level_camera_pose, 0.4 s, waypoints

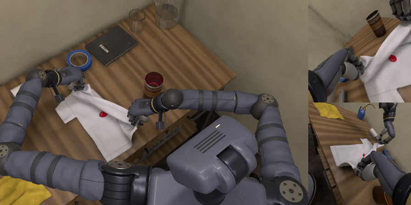R 28 1117 567, -5 100 -6, -97 -3 22, 0, tips 15 37 125, 21 53 125, 4 52 126, -13 48 122, -28 49 110. L -203 1106 716, 18 97 14, -74 23 -63, 0, tips 15 -36 123, 21 -47 124, 4 -45 125, -12 -47 122, -27 -49 109. Camera 1200, 7 86 51, 100 -9 0
R507779392495600494403497522000t500500500i500500500m500500500r500500500l500500500 L449776429518597514426523437000t500500500i500500500m500500500r500500500l500500500

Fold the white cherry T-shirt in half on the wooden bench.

R510783393495600494403497523000t502520492i499491496m500493497r500499499 L451777429518597515426523437000t501488496i498509496m501503498r500499500
